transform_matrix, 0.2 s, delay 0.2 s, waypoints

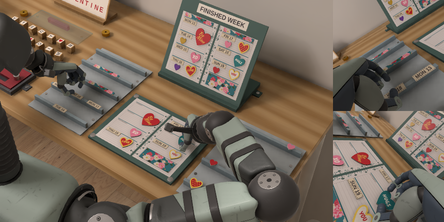R 476 -157 20, -12 36 -93, 95 31 0, 17, tips 14 17 91, 14 57 91, 6 36 57, -8 34 52. L 493 182 30, -5 -38 -93, -99 13 0, 9, tips 14 -24 91, 15 -55 91, 6 -36 62, -8 -34 55. Base. Camera -338 -545 1011, 63 34 -70, 47 -88 0
right matrix: -0.287 0.951 -0.120 0.476 0.880 0.311 0.358 -0.157 0.378 -0.003 -0.926 0.020; gripper: 0.017; thumb: 0.014 0.017 0.091; index: 0.014 0.057 0.091; middle: 0.006 0.036 0.057; ring: -0.008 0.034 0.052
left matrix: -0.123 -0.991 -0.047 0.493 -0.917 0.132 -0.377 0.182 0.380 -0.003 -0.925 0.030; gripper: 0.009; thumb: 0.014 -0.024 0.091; index: 0.015 -0.055 0.091; middle: 0.006 -0.036 0.062; ring: -0.008 -0.034 0.055
base: 0.000 0.000 0.000

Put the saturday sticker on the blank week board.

right matrix: -0.287 0.951 -0.118 0.478 0.880 0.310 0.360 -0.154 0.378 0.000 -0.926 0.015; gripper: 0.015; thumb: 0.014 0.018 0.090; index: 0.014 0.054 0.090
left matrix: -0.122 -0.991 -0.050 0.495 -0.919 0.132 -0.371 0.189 0.374 0.001 -0.927 0.030
base: 0.001 0.000 0.000
